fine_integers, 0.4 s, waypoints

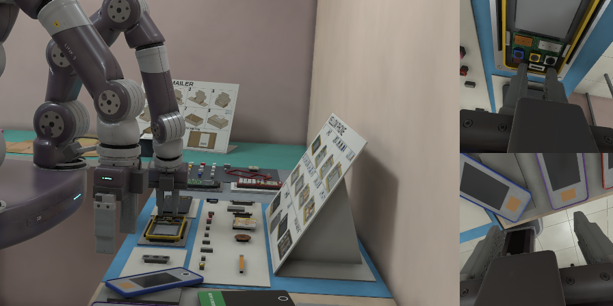R 354 -225 122, 0 0 -100, 0 -100 0, 94. L 306 251 29, -5 27 -96, -98 -19 0, 24. Base. Camera 694 -1142 455, -17 97 -19, 98 18 5
35404,-22514,12232,-31408,-1,34,9400,30589,25145,2934,-22697,18766,3156,2421,0,0,0

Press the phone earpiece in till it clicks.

35387,-22471,12247,-31417,0,20,9400,30505,25727,3080,-25836,17238,647,1521,0,-6,-1
